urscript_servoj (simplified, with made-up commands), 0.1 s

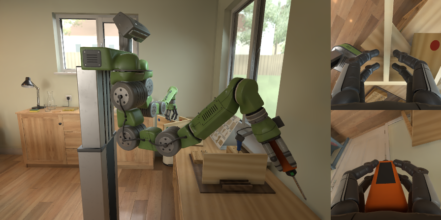R joints 24 4 76 58 50 -131 -45, 591 -414 1093, 52 -19 -83, 34 94 0, 30, tips 19 -22 145, 18 24 145, -18 26 146, -18 -25 146. L joints 67 25 47 42 54 -144 -155, 285 708 933, -2 7 -100, 80 60 2, 30, tips 19 23 146, 18 -23 146, -18 -23 146, -18 23 147. Torso joints 678. Base. Camera 221 -952 1362, 1 98 -20, 100 0 1
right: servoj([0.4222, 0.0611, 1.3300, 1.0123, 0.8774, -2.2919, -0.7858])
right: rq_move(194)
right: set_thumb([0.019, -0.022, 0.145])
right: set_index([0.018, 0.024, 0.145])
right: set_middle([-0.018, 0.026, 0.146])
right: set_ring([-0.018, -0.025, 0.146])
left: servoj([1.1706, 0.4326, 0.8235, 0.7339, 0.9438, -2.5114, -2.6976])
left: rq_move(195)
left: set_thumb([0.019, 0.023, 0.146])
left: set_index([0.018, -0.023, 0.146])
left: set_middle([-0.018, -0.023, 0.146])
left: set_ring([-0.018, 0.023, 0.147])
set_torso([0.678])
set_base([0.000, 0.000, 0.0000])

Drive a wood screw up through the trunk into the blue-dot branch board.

right: servoj([0.4220, 0.0607, 1.3330, 1.0113, 0.8794, -2.2950, -0.7835])
right: rq_move(224)
right: set_thumb([0.018, 0.013, 0.127])
right: set_index([0.019, -0.026, 0.110])
right: set_middle([-0.017, -0.024, 0.118])
right: set_ring([-0.017, 0.025, 0.115])
left: servoj([1.1703, 0.4364, 0.8651, 0.7048, 0.9763, -2.5519, -2.6662])
left: rq_move(194)
left: set_thumb([0.019, 0.024, 0.146])
left: set_index([0.018, -0.022, 0.147])
left: set_middle([-0.018, -0.023, 0.147])
left: set_ring([-0.018, 0.024, 0.147])
set_base([0.000, 0.000, 0.0002])
